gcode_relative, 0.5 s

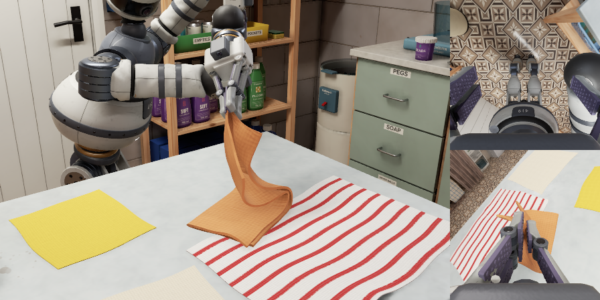R 408 -525 177, 14 -84 -53, -92 9 -38, 4. L 343 -8 196, 0 0 -100, 0 -100 0, 120. Camera 543 -1384 451, -15 91 -38, 99 16 -1

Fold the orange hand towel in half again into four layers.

T1 G91 G1 X0.3 Y-0.2 Z-0.8 A0.0 B-0.5 C0.2 S0.0
T2 G91 G1 X0.0 Y0.1 Z0.0
